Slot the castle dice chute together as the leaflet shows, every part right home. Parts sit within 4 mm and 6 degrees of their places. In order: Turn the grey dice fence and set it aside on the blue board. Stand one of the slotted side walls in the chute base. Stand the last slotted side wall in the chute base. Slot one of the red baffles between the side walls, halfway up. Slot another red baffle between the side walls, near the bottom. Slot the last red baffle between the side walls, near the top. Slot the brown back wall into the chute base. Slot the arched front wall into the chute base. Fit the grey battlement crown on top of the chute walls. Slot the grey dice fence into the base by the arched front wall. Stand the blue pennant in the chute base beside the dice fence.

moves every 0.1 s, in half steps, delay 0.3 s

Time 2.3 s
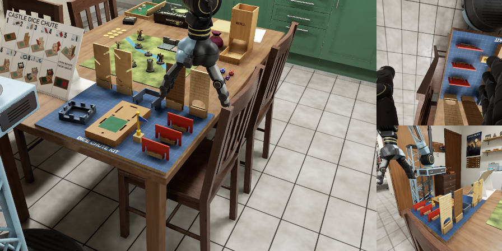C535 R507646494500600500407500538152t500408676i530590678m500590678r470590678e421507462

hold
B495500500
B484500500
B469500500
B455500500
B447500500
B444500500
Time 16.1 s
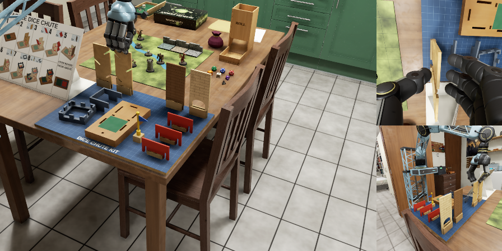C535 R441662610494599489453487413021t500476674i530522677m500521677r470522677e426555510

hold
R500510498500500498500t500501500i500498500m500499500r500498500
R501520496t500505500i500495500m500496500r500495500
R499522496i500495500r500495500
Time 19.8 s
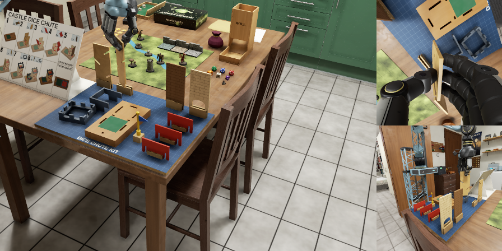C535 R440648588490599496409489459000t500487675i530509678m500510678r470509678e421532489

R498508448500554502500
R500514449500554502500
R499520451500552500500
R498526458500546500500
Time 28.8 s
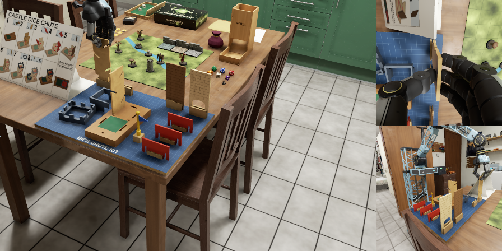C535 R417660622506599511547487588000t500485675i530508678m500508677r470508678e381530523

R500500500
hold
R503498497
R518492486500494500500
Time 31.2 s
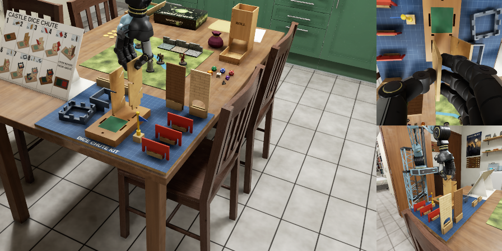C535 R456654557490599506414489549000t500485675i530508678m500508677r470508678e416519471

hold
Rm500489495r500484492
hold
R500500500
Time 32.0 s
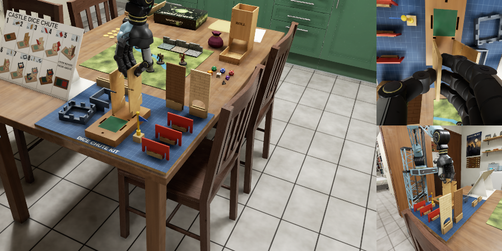C535 R456659556490599505412489547000t500485675i530508678m500508677r470508678e418521472

R500510500
R500510498
R500512500
R498512501
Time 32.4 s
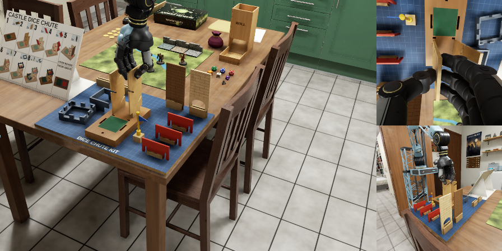C535 R456662556490599506413489547000t500485675i530508678m500508677r470508678e419522472

R498514500
R500514500
R500514500
R500514500
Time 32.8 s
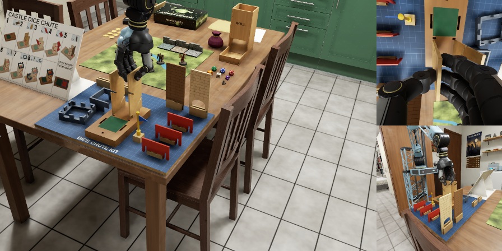C535 R456664556490599506412488547000t500485675i530508678m500508677r470508678e420523473

R500514500
R500514500
R500510500
R500506500
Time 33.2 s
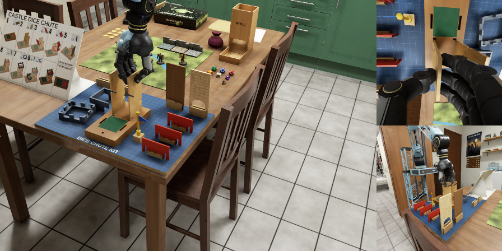C535 R456666556490599506412489547000t500485675i530508678m500508677r470508678e421524474

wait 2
R500502500t500515493i500491496m500494497r500491496
R500500500t500501500i500499500m500499500r500499500
Rt500499500i500501500m500501500r500501500
hold
Rt500500499i500501500m500501500r500501500
R500498500t500499500m500501500
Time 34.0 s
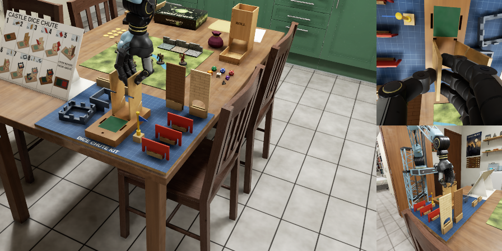C535 R456667556490599506413489547002t500484675i530509678m500509677r470509678e422524474

R500488500t500496500i500504500m500505500r500504500
R500476500t500490500i500513499m500511500r500513499
R500468500t500487501i500515500m500514501r500515500
R500468500t500487500i500515500m500514500r500515500
R502470499t500488500i500513500m500513500r500513500
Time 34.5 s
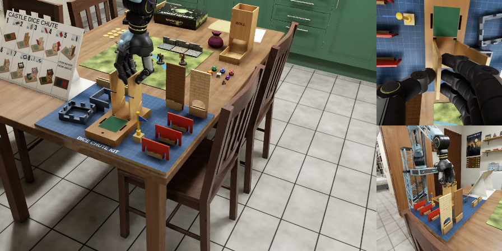C535 R456666556490599506413488547008t500481675i530512678m500512677r470512678e421524474

R505472495t500488500i500512500m500512500r500512500
R512476493t500488500i500512500m500512500r500512500
R519482488t500487500i500512500m500512500r500512500
R522488487t500487500i500512500m500512500r500512500
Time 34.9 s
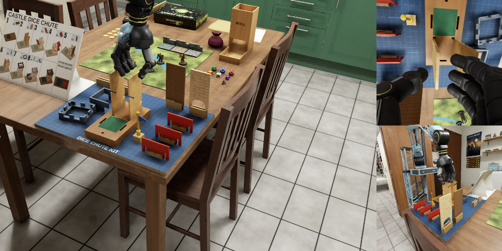C535 R456659556490599506412489547039t500466676i530529678m500529678r470529678e419521472

R522492485t500487500i500512500m500512500r500512500
R524494485t500487500i500512500m500512500r500512500
R526498484t500487500i500512500m500512500r500512500
R527502482t500487500i500512500m500512500r500511500
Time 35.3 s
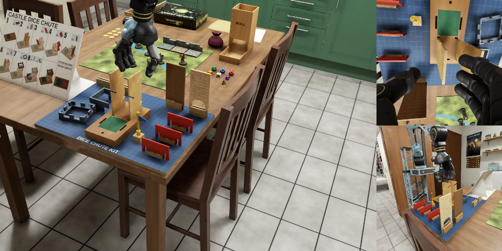C535 R460655553490599506412488547067t500452676i530543678m500543678r470543678e418520469

R527506480t500488500i500511500m500512500r500511500
R537514476494500501500t500488500i500511500m500512500r500511500
R546526470487498503500t500487500i500511500m500512500r500512500
R548538470480498506500t500488500i500512500m500511500r500512500
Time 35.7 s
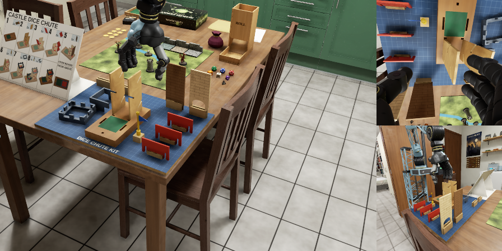C535 R466655550490599506413488547096t500438676i530558678m500557678r470557678e420520467

R549546468474498506500m500508500
R542552471470498505500t500496500
R539558472468498505500t500499500
R537560474472498504500t500501500
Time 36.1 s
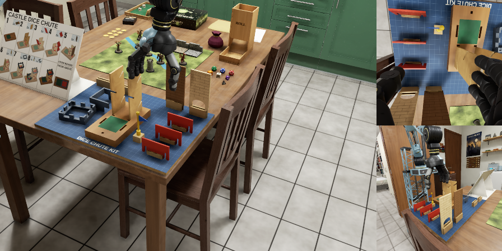C535 R476661543487599495412491547124t500424676i530571678m500571678r470572678e426527469

R535562475477500503500e536570537
R529564474485500503500e532558520
R525566473
R519560474
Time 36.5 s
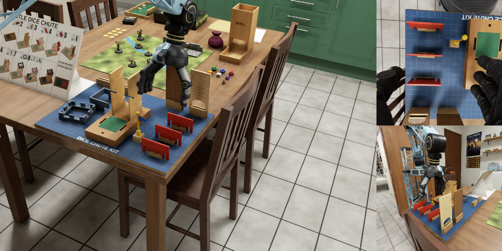C535 R484673537483595475412497547128t500423676i530574678m500574678r470574678e434541480

R512556476
R504546482
R497534487
R496518493
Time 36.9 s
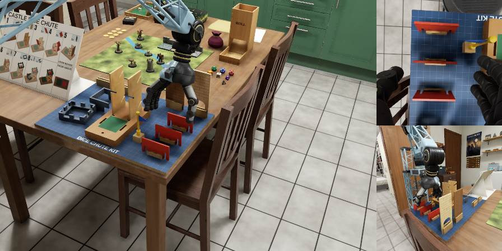C535 R489687531482594470412498548127t500423676i530574678m500574678r470574678e441552482

hold
hold
hold
hold
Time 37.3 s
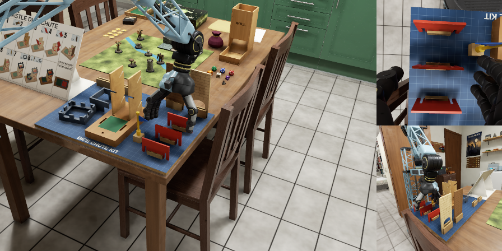C535 R489693528482594470412498548127t500423676i530574678m500574678r470574678e443555482

R499514498
R496526493
R494530490
R496526491500500498500
R496522493
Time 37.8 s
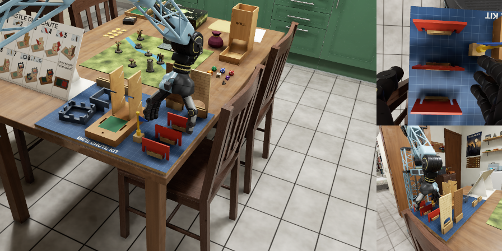C535 R489695528482594471412498548127t500423676i530574678m500574678r470574678e443555482

R495518495
R497510495
hold
hold
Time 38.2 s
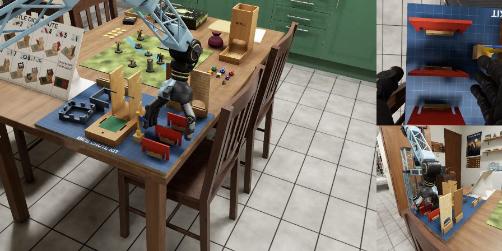C535 R488701526483594471412499548127t500423676i530574678m500574678r470574678e444557483

hold
Rt500509500m500491500
Rt500510500m500482502
Rt500509500m500482502
Rt500509500m500482501
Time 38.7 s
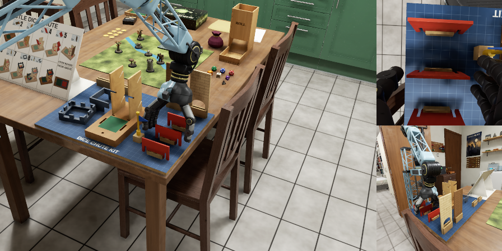C535 R488701526483594471412499548127t500424676i530574678m500574678r470574678e444558483

Rt500507500m500487500
Rt500509499m500485499
Rt500510499m500482499
Rt500511499
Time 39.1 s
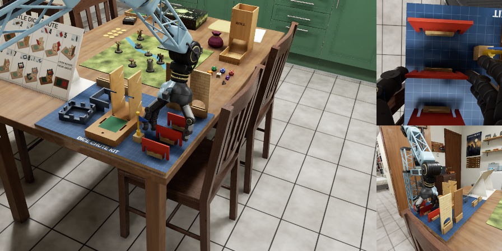C535 R488701526483594471412499548100t500433676i530574678m500556680r470574678e444558483

Rt500515500
Rt500519500
Rt500522500
hold
R500498500
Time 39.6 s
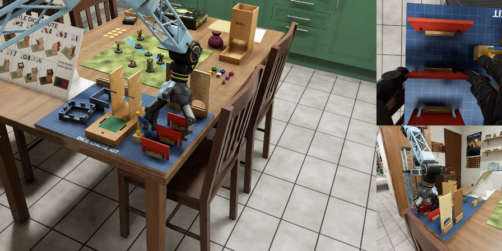C535 R488701526483594471412499548098t500434675i530574678m500556680r470574678e444558483

R500486500
R500472500
R500466500
R500470500
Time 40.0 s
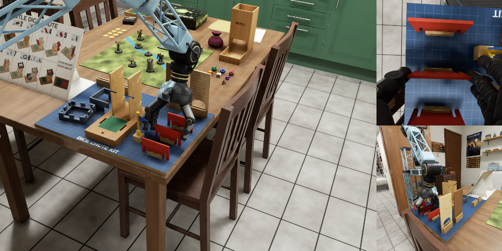C535 R488701526483594471412499548098t500439675i530574678m500560680r470574678e444558483

R500482500
hold
hold
hold
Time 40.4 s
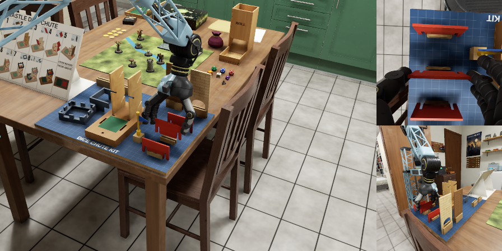C535 R488695526483594471412499548098t500439675i530574678m500560680r470574678e443554481

R500478510
R498454518
R491424520505500495500
R484406517512500493500
R473406502519500490500
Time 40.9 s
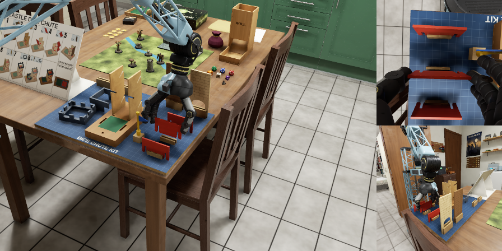C535 R488693527483594471412499548098t500439675i530574678m500560680r470574678e442553481

R464420487523500489500
R456430479526500488500
R443442478530500487500
R433452480532500485500
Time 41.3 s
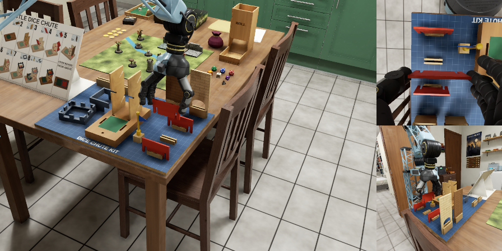C535 R485675530488597478412500547098t500439675i530574678m500560680r470574678e434538476

R420464483532500485500
R401476493537500482500
R389494509540500481500
R392510522537500482500
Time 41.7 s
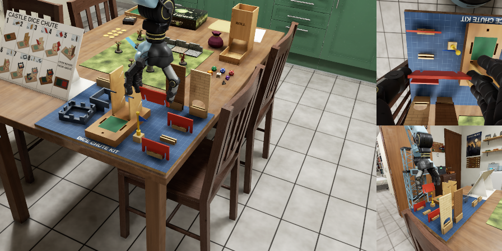C535 R473663526499600500412499547098t500439675i530574678m500560680r470574678e418517460

R406524531534498486500
R428532534528498488500
R444536536523500489500
R456536539521500491500
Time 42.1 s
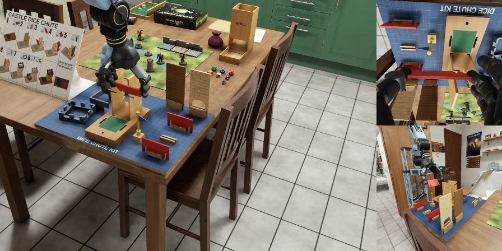C535 R451661528513596526412499547098t500439675i530574678m500560680r470574678e401504452

R475536537516500494500
R493534531511500496500
R504526528
R506516520
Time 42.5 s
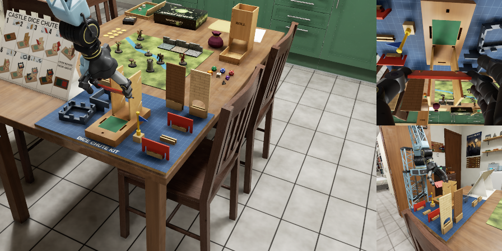C535 R439667535521589541411499546098t500439675i530574678m500560680r470574678e398504460

R504506509
hold
hold
hold
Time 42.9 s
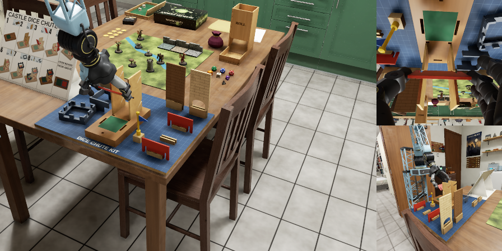C535 R438673542523585547411498546098t500439675i530574678m500560680r470574678e403508467

R500502500500498498500
R502502500
R503504503
R504504507502500500500
R504506509
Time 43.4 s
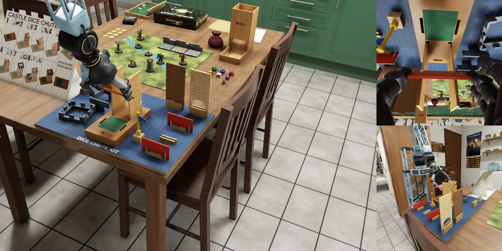C535 R438673542523585547411498546098t500439675i530574678m500560680r470574678e403509468

R504506507
R504506509
R504506509
R504506509
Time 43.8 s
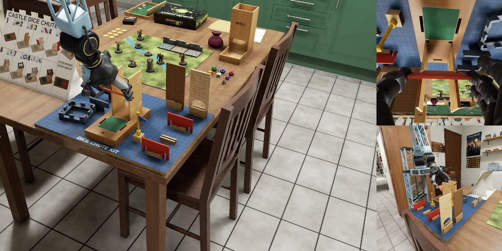C535 R439674543523585548411498546098t500439675i530574678m500560680r470574678e405510468

R504506509
R506508510
R506508510
hold
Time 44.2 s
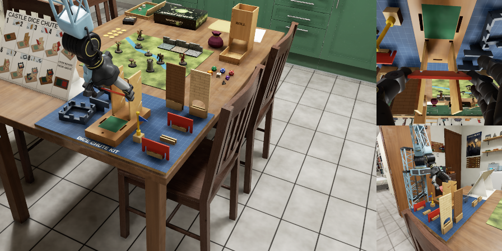C535 R440676545523585548411498546098t500439675i530574678m500560680r470574678e406511470

R501502502
hold
hold
hold
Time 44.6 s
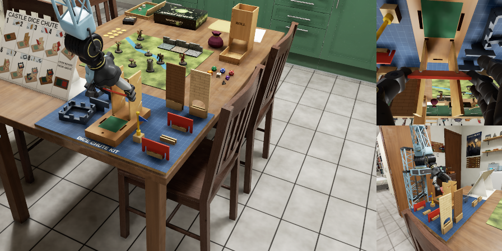C535 R441677547523585548411498546098t500439675i530574678m500560680r470574678e407512472

hold
R500498502
R501500504
R504504507
R506506510
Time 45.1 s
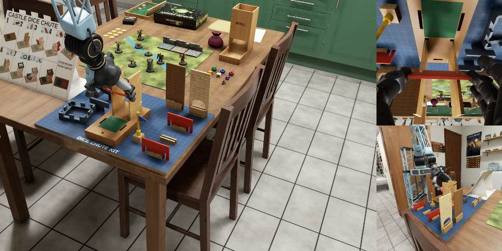C535 R441677547523585548411498546098t500439675i530574678m500560680r470574678e407512472

R504508509e509508506
R504508509e509508506
R504508509e506508508
R504506509e504506509
